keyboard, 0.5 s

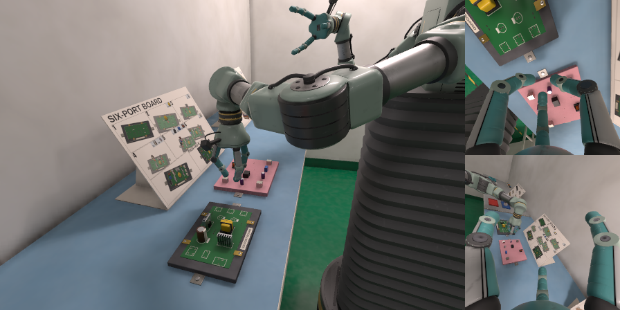R 251 -20 975, -78 7 -62, -62 6 78, 142, tips 0 -82 147, 71 41 147, -71 41 147. L -15 338 607, 0 100 0, -97 0 23, 30, tips 0 23 147, 20 -11 147, -20 -11 147. Base. Camera 420, -2 42 91, 100 6 0

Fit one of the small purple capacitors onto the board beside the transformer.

R> w1 L> d11 f11 w26 q5
